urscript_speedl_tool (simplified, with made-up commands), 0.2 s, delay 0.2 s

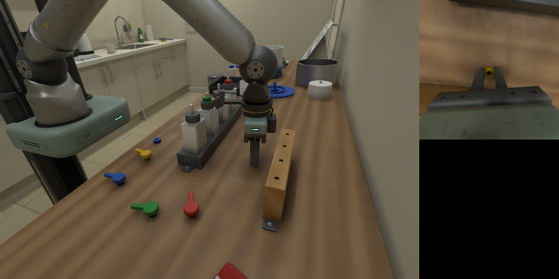R 94 316 460, 1 100 0, 21 0 98, 23. Base. Camera 330, -3 49 87, 100 7 0

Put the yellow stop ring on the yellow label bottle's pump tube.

speedl(in_tool([0.100, 0.147, -0.169, 0.00, 0.00, 0.00]), a=5)
rq_move(210)
set_base([0.000, 0.000, 0.00])
